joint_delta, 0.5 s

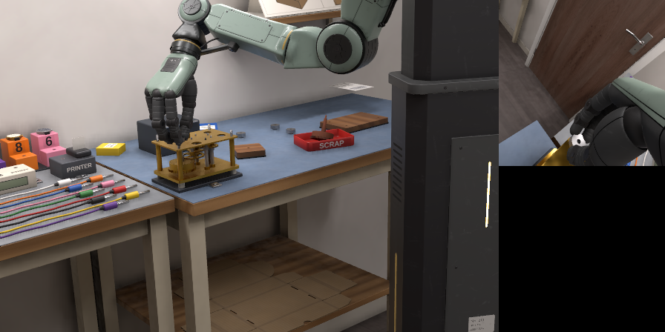R joints -53 18 88 38 -101 -78, 277 462 122, 0 0 -100, -76 65 0, 14, tips 21 38 149, 31 71 150, 9 72 150, -14 52 68. Torso joints 809. Base. Camera -1268 537 510, 95 -14 -29, -15 -99 -4

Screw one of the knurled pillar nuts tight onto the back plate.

R499499497499503498486t502519494i498490497m499490496r500500500 B500500500
